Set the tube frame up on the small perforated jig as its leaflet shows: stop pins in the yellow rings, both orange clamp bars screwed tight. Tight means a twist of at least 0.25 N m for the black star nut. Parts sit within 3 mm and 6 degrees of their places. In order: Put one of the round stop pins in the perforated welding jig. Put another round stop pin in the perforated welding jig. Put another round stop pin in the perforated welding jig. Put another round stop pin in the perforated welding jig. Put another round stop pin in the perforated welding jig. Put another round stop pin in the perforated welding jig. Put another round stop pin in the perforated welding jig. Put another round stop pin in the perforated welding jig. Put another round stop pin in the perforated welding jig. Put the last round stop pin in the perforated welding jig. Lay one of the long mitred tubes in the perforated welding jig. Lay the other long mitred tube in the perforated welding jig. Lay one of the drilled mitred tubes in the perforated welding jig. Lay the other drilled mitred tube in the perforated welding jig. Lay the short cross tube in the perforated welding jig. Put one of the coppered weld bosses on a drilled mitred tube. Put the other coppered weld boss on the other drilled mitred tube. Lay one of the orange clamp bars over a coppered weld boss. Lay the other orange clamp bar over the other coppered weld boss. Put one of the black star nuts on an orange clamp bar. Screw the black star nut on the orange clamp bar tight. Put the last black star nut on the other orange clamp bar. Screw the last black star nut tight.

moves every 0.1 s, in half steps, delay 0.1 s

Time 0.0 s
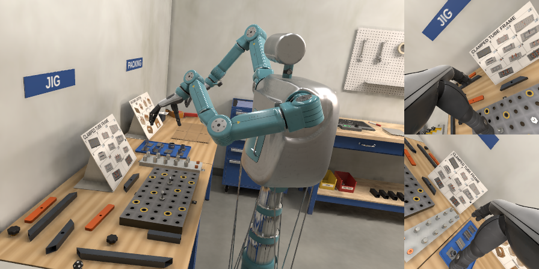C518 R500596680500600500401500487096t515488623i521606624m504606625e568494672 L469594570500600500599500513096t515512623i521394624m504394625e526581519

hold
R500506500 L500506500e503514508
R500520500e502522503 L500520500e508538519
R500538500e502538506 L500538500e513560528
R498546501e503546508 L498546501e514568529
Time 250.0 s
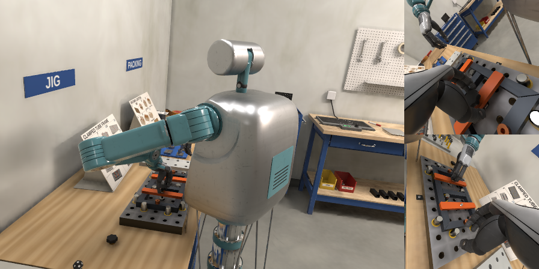C518 R502643616500600500416500445027t515526624i524568625m506568625e590584639 L475659545500600500463500407048t515483625i524422625m506418626e432593461

L504502544i499500500m500503500
L466502535i500499500m500501500
L443500524
L436498527m500499500
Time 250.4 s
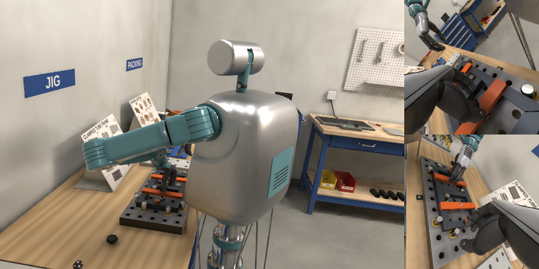C518 R502643616500600500416500445027t515526624i524568625m506568625e590584639 L476659551500600500463500407046t519485625i524423625m506423625e432594468

L445500513t494495499
L462500475
L494500455t499499500
L534500465t501500500
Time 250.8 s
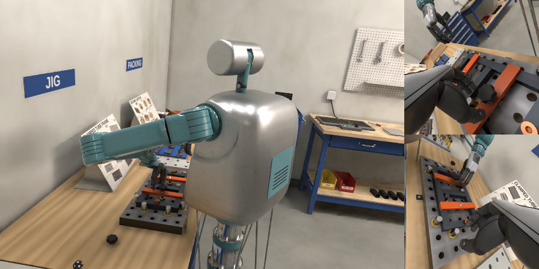C518 R502643616500600500416500445027t515526624i524568625m506568625e590584639 L465659552500600500463500407045t514483624i524423625m506423625e430589465

L557500476t501501500
L565502470i500505500
L555502487i500506500
L540502525i500502500m501505499e503518545
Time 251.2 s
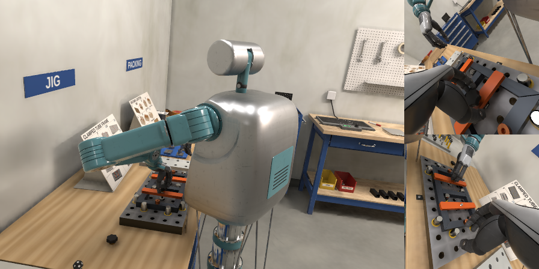C518 R502643616500600500416500445027t515526624i524568625m506568625e590584639 L473659546500600501464500407049t515484624i524420626m506419626e432593461

L506500545
L466500535i500499500m500501500
L443500524
L436498527
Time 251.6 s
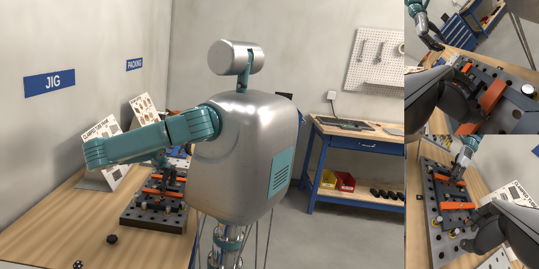C518 R502643616500600500416500445027t515526624i524568625m506568625e590584639 L476660551500600499463500407047t518485624i524424626m507423625e432594468

L445500510t494495500
L463500473t497495500
L494500455t500498500
L534500465t501500500
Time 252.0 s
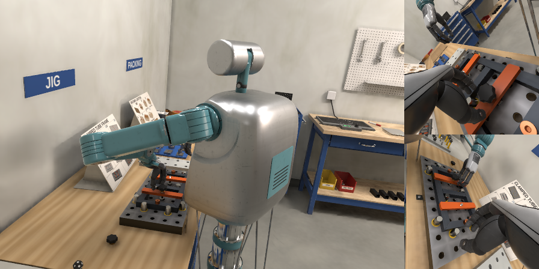C518 R502643616500600500416500445027t515526624i524568625m506568625e590584639 L465660551500600500463500407046t514484624i524423626m506423625e430589465

L557502476
L566502472
L555502487i500506499
L539502523i500502500
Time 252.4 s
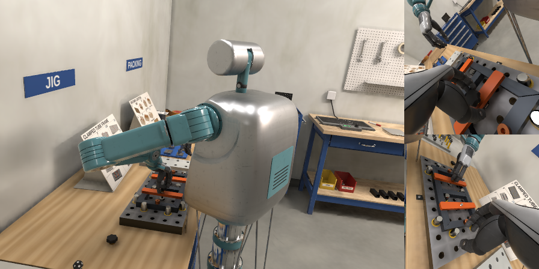C518 R502643616500600500416500445027t515526624i524568625m506568625e590584639 L474659545500600500464500407048t515483624i524422626m506418626e432593461

L506500543
L467500533i500499500
L457498516e489474505
Lt497499500
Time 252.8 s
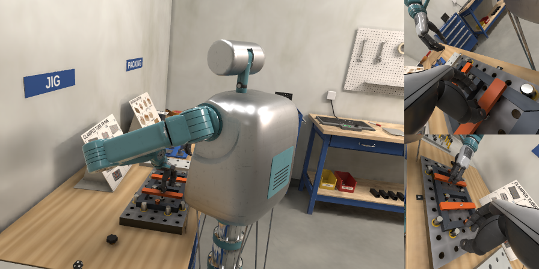C518 R502643616500600500416500445027t515526624i524568625m506568625e590584639 L476660551500600500463500407046t518485624i524423625m506423625e432595467

L491500504t495497500
Lt495496500
Lt495495499
L485500511t496493499
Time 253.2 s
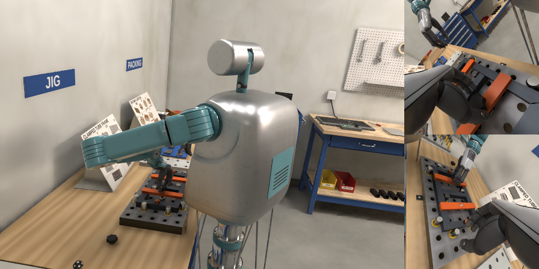C518 R502643615500600500416500445027t515526624i524568625m506568625e590584639 L473660551500600500464500407050t517488625i524423625m506423625e431592467

L462500525
L454500511t497492499
L464500471t499495500
L494500455t502501500
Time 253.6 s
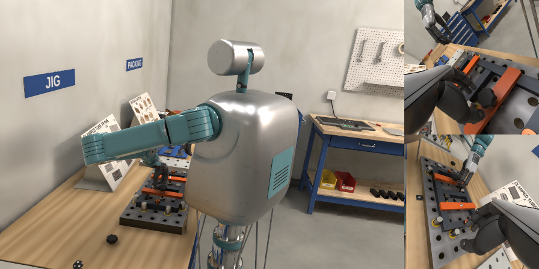C518 R502643615500600500416500445027t515526624i524568625m506568625e590584639 L467660554500600500463500407044t513482624i524423625m506423625e430590468

L534500465t502503501
L557500476
L565502470i501505500
L555502487i501505500
